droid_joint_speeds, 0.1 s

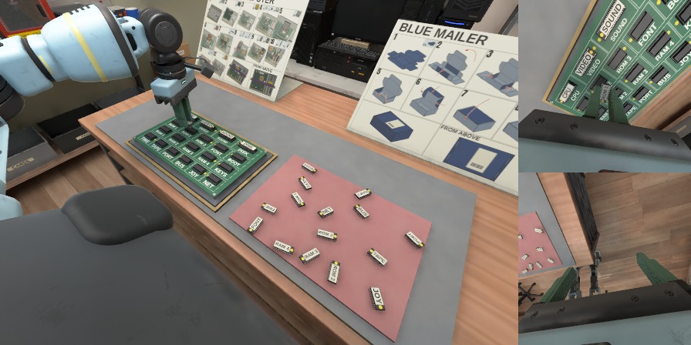R joints 152 57 -86 102 -65 115 -128, 436 -317 284, 0 0 -100, 0 -100 0, 110. L joints 140 79 -106 93 95 -93 -54, 462 528 74, 0 -1 -100, -92 -39 1, 15. Torso joints 368. Base. Head 39 46. Camera 190 51 410, 53 44 -73, 63 -77 0

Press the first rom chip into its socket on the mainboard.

[-0.03, 0.02, -0.01, 0.03, -0.01, -0.03, 0.00, 0.00, 0.29, -0.09, -0.60, -0.65, 0.09, 0.25, -1.60, 0.93, 0.014, 0.000, 0.000, 0.00, 0.00, 0.00]
